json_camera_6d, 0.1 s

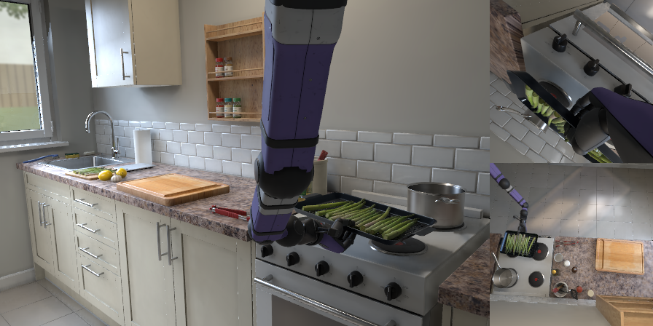R 287 165 1094, 70 -47 54, 29 88 38, 9, tips 18 45 116, 21 69 122, 3 69 124, -12 67 121, -27 65 107. Base. Camera 1345, -2 -99 -16
{"arm": {"position": [0.287, 0.165, 1.094], "rotation": [0.648, 0.116, -0.753, 0.288, 0.877, 0.384], "gripper": 0.009, "thumb": [0.018, 0.045, 0.116], "index": [0.021, 0.069, 0.122], "middle": [0.003, 0.069, 0.124], "ring": [-0.012, 0.067, 0.121], "little": [-0.027, 0.065, 0.107]}, "base": [0.000, 0.000, 0.000]}

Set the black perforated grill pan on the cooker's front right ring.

{"arm": {"position": [0.319, 0.168, 1.089], "rotation": [0.636, 0.124, -0.762, 0.278, 0.884, 0.376], "gripper": 0.000, "thumb": [0.022, 0.074, 0.093], "index": [0.020, 0.051, 0.118], "middle": [0.005, 0.044, 0.113], "ring": [-0.011, 0.063, 0.120], "little": [-0.027, 0.066, 0.107]}, "base": [0.000, 0.000, 0.000]}
